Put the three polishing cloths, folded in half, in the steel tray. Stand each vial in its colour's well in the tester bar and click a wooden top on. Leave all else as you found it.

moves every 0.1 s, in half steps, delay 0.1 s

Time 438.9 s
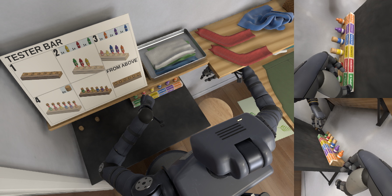C564 R593754408449585491414450513010t515529624i515565625m506543574r490540566l479539560e659724337 L497752362465591521453502412021t515479625i515428626m507457574r490460566l478461560e457737273

L414494504500494500500e518524469
L407498497500494500500e520524465
L400504487500494500500e520522462
L397508477501492502500e521522459
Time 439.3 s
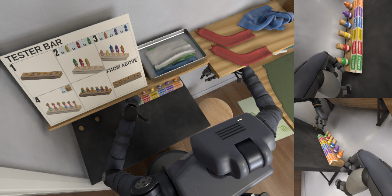C564 R593754408449585491414450513010t515529624i515565625m506543574r490540566l479539560e659724337 L475751362465592519458503409021t515479625i515428626m507457574r490460566l478461560e462743264

L395514468500492503500e520520462
L397518461500492503500e520516462
L405518455498492504500e519514463
L416518453498492504500e517512467
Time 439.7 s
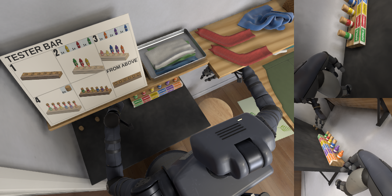C564 R593754408449585491414450513010t515529624i515565625m506543574r490540566l479539560e659724337 L454754355463591517463503407021t515479625i515428626m507457574r490460566l478461560e466746257

L427518454497494503500e515510472
L440516459497494503500e512508477
L455512468e510506481
L469508476500496503500e508504488
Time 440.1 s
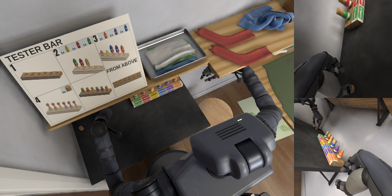C564 R593754408449585491414450513010t515529624i515565625m506543574r490540566l479539560e659724337 L439758345461591514467501406021t515479625i515428626m507457574r490460566l478461560e469749250

L484504487e505502493
hold
hold
L495504504
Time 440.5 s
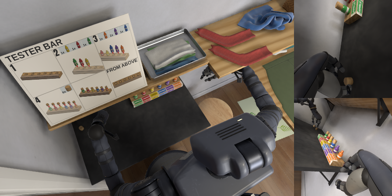C564 R593754408449585491414450513010t515529624i515565625m506543574r490540566l479539560e659724337 L436759343460591514468500405021t515479625i515428626m507457574r490460566l478461560e470749248

L490508506
L484512508
L479516512
L477518514
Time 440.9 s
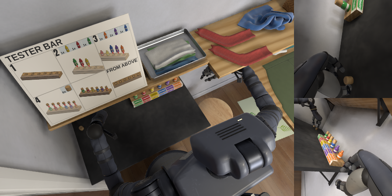C564 R593754408449585491414450513010t515529624i515565625m506543574r490540566l479539560e659724337 L432762345460591514468500405021t515479625i515428626m507457574r490460566l478461560e469749250

L480516514500502500500
L485512510
L490508506500500500500
hold
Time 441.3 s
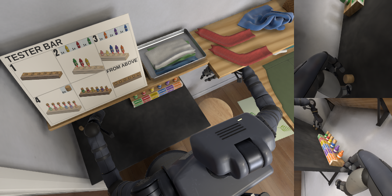C564 R593754408449585491414450513010t515529624i515565625m506543574r490540566l479539560e659724337 L429764347460591514467500405021t515479625i515428626m507457574r490460566l478461560e467748252

hold
hold
L499504498
L497508500
L496510501
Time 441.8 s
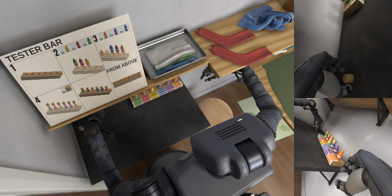C564 R593754408449585491414450513010t515529624i515565625m506543574r490540566l479539560e659724337 L429765347460591514467500405021t515479625i515428626m507457574r490460566l478461560e468748252

L498512501
L498512501
L497508500
hold
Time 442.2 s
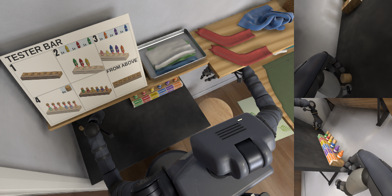C564 R593754408449585491414450513010t515529624i515565625m506543574r490540566l479539560e659724337 L428768347460591514467500405021t515479625i515428626m507457574r490460566l478461560e468748251

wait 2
Lt500494500i500507500
hold
Lt499495500i500508500
Lt500495500i501507500
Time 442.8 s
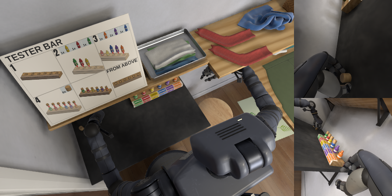C564 R593754408449585491414450513010t515529624i515565625m506543574r490540566l479539560e659724337 L428768347460591514467500405015t515474625i515433626m507457574r490460566l478461560e468748251

Lt500495500i501507500
Lt500499499i500504499
Lt500495498i501507497l501500499
Lt501490497i502511496m500500497r500500497l501500497
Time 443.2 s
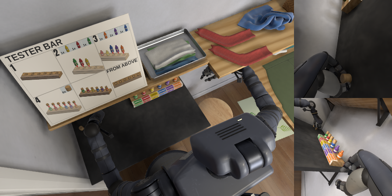C564 R593754408449585491414450513010t515529624i515565625m506543574r490540566l479539560e659724337 L428768347460591514467500405010t515472625i515438627m507457574r490460566l478461560e468748251

Lt501487496i502512496
Lt501487497m500500497r500500497l501500497
Lm500500497r500500497l501499498
Lt501489497m500500497l501499498
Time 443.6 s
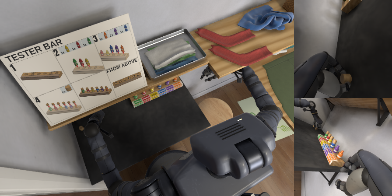C564 R593754408449585491414450513010t515529624i515565625m506543574r490540566l479539560e659724337 L428768347460591514467500405009t515472624i516439625m507456571r490460562l479461556e468748251

Lm500500497r500500497l500500498
hold
Lt501488497m500500497r500499497l500500498
hold
Lm500500497r500499498l500499498
L503492500
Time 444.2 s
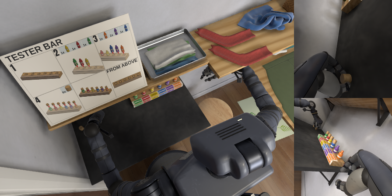C564 R593754408449585491414450513010t515529624i515565625m506543574r490540566l479539560e659724337 L428768347460591514467500405009t515472624i516439625m507456565r490459558l479460552e468748251

L508478501
L519466505m499499499r500499499l500499499
L536460509
L551464512499502498500e514506520
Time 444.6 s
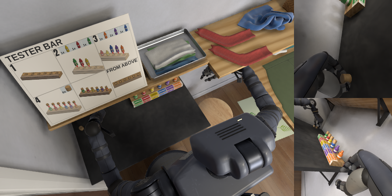C564 R593754408449585491414450513010t515529624i515565625m506543574r490540566l479539560e659724337 L431762348460591514467500405009t515472624i516439625m506456563r490458556l478459551e467748252

L561472514e521508522
L568478516500502500500e524508519
L569482518500504500500e524508519
L569484518e524508522
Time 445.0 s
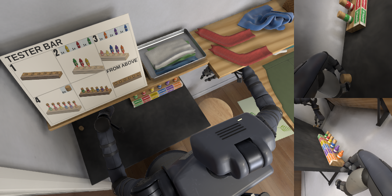C564 R593754408449585491414450513010t515529624i515565625m506543574r490540566l479539560e659724337 L445756351460591514466500406009t515472624i516439625m506455563r490458556l478459551e472749256

L568486519500504500500e525508524
L569488520500504500500
L570488522500504500500
L569488520500504500500e501496520
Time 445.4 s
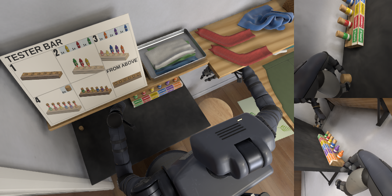C564 R593754408449585491414450513010t515529624i515565625m506543574r490540566l479539560e659724337 L463753356461591515463500407009t515472624i516439625m506455563r490458556l478459551e479751262

L569488520500504500500e490492516
L568488522499504498500e487490522
L567490524500504497500e492490528
L567492527500504500500e489488530
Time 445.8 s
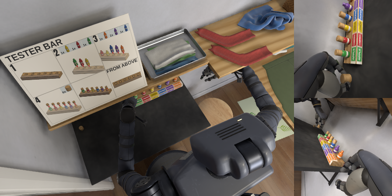C564 R593754408449585491414450513010t515529624i515565625m506543574r490540566l479539560e659724337 L478750361461591516460500408009t515472624i516439625m506455563r490458556l478459551e476749267

L568492529500504500500e481482537
L565492531502504499500e478478539
L564494530500506497500e481476542
L565494531e483472548
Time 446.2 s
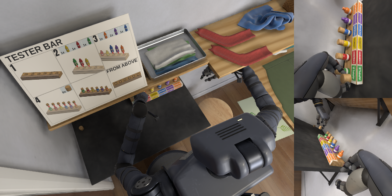C564 R593754408449585491414450513010t515529624i515565625m506543574r490540566l479539560e659724337 L492749367462591518458500409009t515472624i516439625m506455563r490458556l478459551e473746274

L565492531500504500500e486470551
L564494533500506500500e501474551
L564496535e523486546
L565496537502504499500
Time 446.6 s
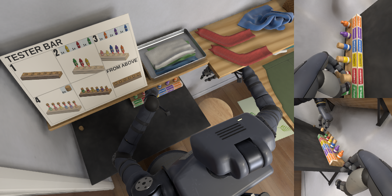C564 R593754408449585491414450513010t515529624i515565625m506543574r490540566l479539560e659724337 L506748374462591518455499411009t515472624i516439625m506455563r490458556l478459551e471740285

L563496538502504499500
L561496538502504499500t502488497i501511497r499499500
L559498539
L560498541500504500500e524470548
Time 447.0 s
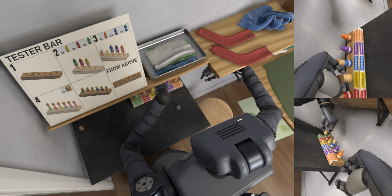C564 R593754408449585491414450513010t515529624i515565625m506543574r490540566l479539560e659724337 L522747384463591520452500412009t515471624i515439626m506455563r490457556l478459551e483737297

L559498542e507454555
L551498546502502499500e504448554
L542498553502502499500e505444553
L531498555e505440550
